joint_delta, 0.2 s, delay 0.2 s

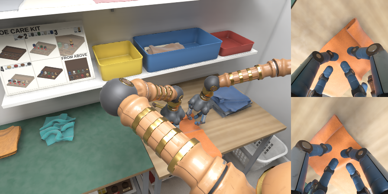R joints 27 92 -112 93 85 -58 -113, 749 -55 90, 15 11 -98, -99 0 -16, 59, tips 0 -40 179, 17 0 179, 0 39 179, -18 0 179. L joints 30 100 -121 98 91 -49 -113, 731 104 91, 15 -11 -98, 99 0 15, 60, tips 0 40 179, 17 0 179, 0 -39 179, -17 0 179. Torso joints 347. Base. Camera 79 498 920, 73 -26 -64, -33 -94 1

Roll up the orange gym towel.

R567497497610501535532501t500500500i500500500m500500500r500500500 L564499501590507540504501t500501500i501500501m500499500r500500500 T499 B500500500
